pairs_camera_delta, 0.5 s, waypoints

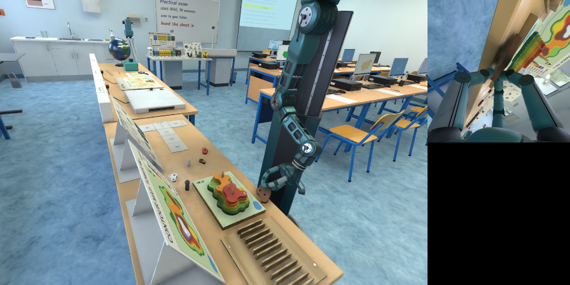R 218 182 894, -90 44 1, -38 -75 -54, 4, tips 0 -18 153, 5 3 151, -5 3 149. Base. Camera 1407, 7 -87 -49

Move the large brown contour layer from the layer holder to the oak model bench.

position x=+4 y=+11 z=+7 rotation rx=+0.0 ry=+0.2 rz=-0.3 grip=+18 thumb thumb_x=+0 thumb_y=+28 thumb_z=-17 index index_x=-27 index_y=-16 index_z=-24 middle middle_x=+25 middle_y=-15 middle_z=-21 | base forward=+0 left=+0 turn_left=+0.0
